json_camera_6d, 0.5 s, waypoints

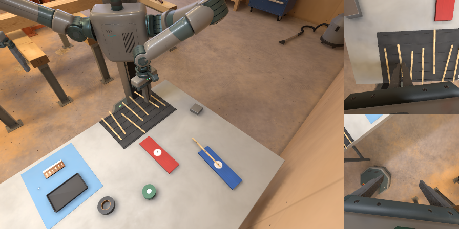R -724 -203 841, 0 63 77, -100 6 -5, 128. L -126 -78 978, 0 63 77, -64 60 -49, 6. Base. Camera 1608, 0 -63 -77
{"right": {"position": [-0.724, -0.203, 0.841], "rotation": [0.079, 0.772, -0.631, -0.997, 0.064, -0.046], "gripper": 0.128}, "left": {"position": [-0.126, -0.078, 0.978], "rotation": [0.770, 0.492, -0.407, -0.638, 0.597, -0.486], "gripper": 0.006}, "base": [0.000, 0.000, 0.000]}

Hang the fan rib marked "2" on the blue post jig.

{"right": {"position": [-0.723, -0.203, 0.841], "rotation": [0.079, 0.771, -0.631, -0.997, 0.063, -0.048], "gripper": 0.128}, "left": {"position": [0.011, 0.027, 0.873], "rotation": [0.693, 0.556, -0.459, -0.721, 0.538, -0.437], "gripper": 0.005}, "base": [0.000, 0.000, 0.000]}
